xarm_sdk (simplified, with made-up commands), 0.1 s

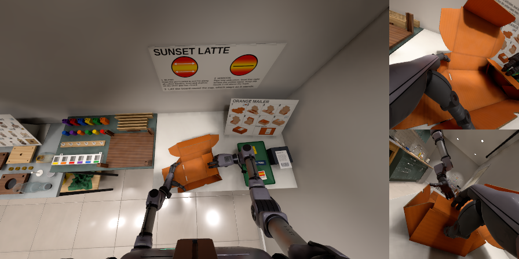R 310 -128 74, -6 56 -83, -9 82 56, 54, tips 15 12 124, 24 80 125, 5 81 125, -11 41 62, -27 39 57. L 250 76 42, 16 -80 -58, -97 -24 7, 96, tips 20 37 108, 29 -132 105, 5 -136 103, -19 -133 102, -45 -125 81. Base. Camera 216 -1 976, 36 -1 -93, -2 -100 0
right.set_servo_cartesian([310.4, -127.6, 74.3, 145.8, 0.0, -173.5])
right.set_gripper_position(474)
right.move_thumb(14.8, 12.2, 124.3)
right.move_index(23.5, 80.4, 125.4)
right.move_middle(5.0, 81.1, 125.2)
right.move_ring(-11.4, 40.8, 62.4)
right.move_little(-27.3, 38.5, 56.7)
left.set_servo_cartesian([250.1, 75.7, 41.6, 173.0, -54.2, -70.2])
left.set_gripper_position(850)
left.move_thumb(19.9, 37.3, 108.4)
left.move_index(29.0, -131.6, 105.2)
left.move_middle(5.0, -136.2, 103.4)
left.move_ring(-18.9, -132.6, 102.0)
left.move_little(-45.0, -125.3, 81.4)
base.move(0.0, 0.0, 0.0)

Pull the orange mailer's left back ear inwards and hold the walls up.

right.set_servo_cartesian([310.4, -127.3, 73.7, 145.9, 0.0, -173.5])
right.set_gripper_position(467)
right.move_thumb(14.8, 13.2, 124.3)
right.move_index(23.5, 80.9, 125.4)
right.move_middle(5.0, 82.0, 125.2)
right.move_ring(-11.5, 39.8, 64.4)
right.move_little(-27.3, 37.5, 57.7)
left.set_servo_cartesian([251.1, 72.6, 41.7, 172.7, -54.7, -69.4])
left.move_thumb(12.7, 30.5, 113.8)
left.move_index(28.9, -133.1, 104.3)
left.move_middle(5.0, -126.9, 108.7)
left.move_ring(-18.6, -132.8, 101.9)
left.move_little(-45.1, -125.5, 81.5)
base.move(0.0, 0.1, 0.0)
